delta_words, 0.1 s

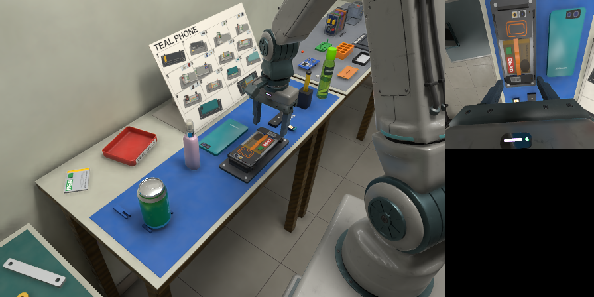R 124 558 718, 0 100 0, -78 0 62, 72. Base. Camera 1359, 0 67 75, 100 0 0

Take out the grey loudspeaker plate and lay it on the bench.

R down 11 B500500500
